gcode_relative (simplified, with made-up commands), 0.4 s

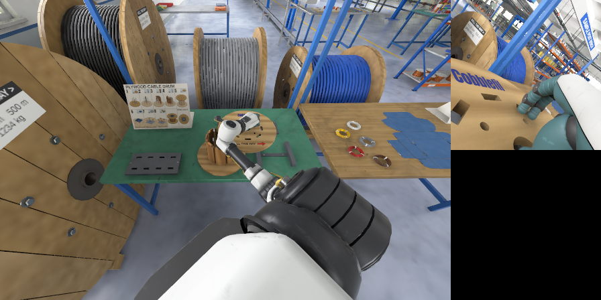R 413 -556 1006, 3 -55 -83, 6 -83 56, 37, tips 16 22 124, 24 74 125, 6 75 125, -10 43 56, -22 42 51. Base. Head -41 51. Camera 49 -56 1546, 47 -41 -78, -66 -76 0

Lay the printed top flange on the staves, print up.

G91 G1 X48.5 Y55.8 Z-1.1 A-0.1 B0.2 C-0.7 S22.4
M100 (thumb) -1.7 -0.4 0.2
